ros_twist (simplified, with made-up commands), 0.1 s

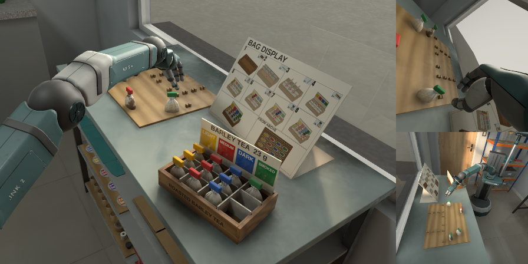R 767 -444 136, 15 -34 -93, 93 -27 25, 26, tips 15 27 124, 21 67 125, 5 68 125. Base. Camera -242 -323 642, 80 -16 -57, -16 -99 5

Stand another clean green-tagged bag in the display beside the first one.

twist: {linear: {x: 0.000, y: 0.000, z: 0.000}, angular: {x: 0.00, y: 0.00, z: 0.00}}
gripper: {position: 0.026}
thumb: {thumb_x: 0.000, thumb_y: 0.000, thumb_z: 0.000}
index: {index_x: 0.000, index_y: 0.000, index_z: 0.000}
middle: {middle_x: 0.000, middle_y: 0.000, middle_z: 0.000}
cmd_vel: {linear: {x: 0.054, y: 0.000}, angular: {z: 0.11}}
